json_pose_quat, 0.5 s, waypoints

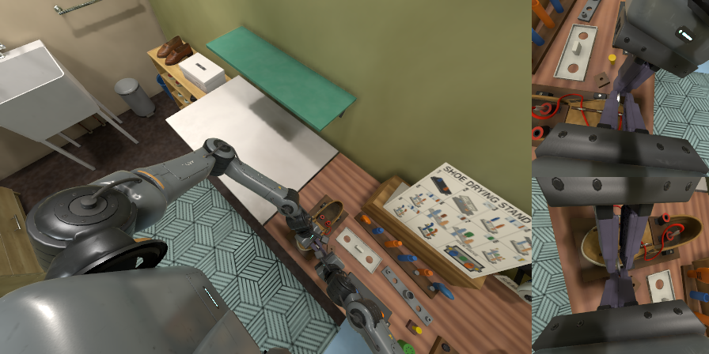R 386 -109 100, 39 38 -84, 91 -4 41, 4. L 385 -77 114, 7 -63 -77, -99 1 -10, 14. Base. Camera 201 43 922, 28 30 -91, 72 -69 0
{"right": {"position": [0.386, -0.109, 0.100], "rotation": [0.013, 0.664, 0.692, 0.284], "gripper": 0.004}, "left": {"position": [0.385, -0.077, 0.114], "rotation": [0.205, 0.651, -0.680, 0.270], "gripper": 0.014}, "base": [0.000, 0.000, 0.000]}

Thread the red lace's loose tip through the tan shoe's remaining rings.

{"right": {"position": [0.414, -0.111, 0.080], "rotation": [-0.011, 0.651, 0.697, 0.302], "gripper": 0.000}, "left": {"position": [0.399, -0.039, 0.120], "rotation": [0.122, 0.687, -0.690, 0.195]}}
